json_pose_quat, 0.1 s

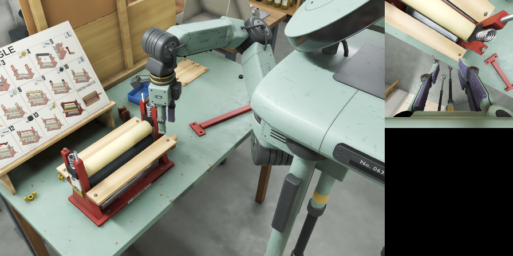R 516 110 239, 1 1 -100, 49 -87 0, 43. Base. Camera -56 650 928, 48 -56 -67, -76 -65 0
{"arm": {"position": [0.516, 0.110, 0.239], "rotation": [0.001, -0.967, -0.253, -0.005], "gripper": 0.043}, "base": [0.000, 0.000, 0.000]}

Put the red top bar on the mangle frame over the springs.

{"arm": {"position": [0.502, 0.060, 0.220], "rotation": [0.000, -0.954, -0.298, -0.001]}}
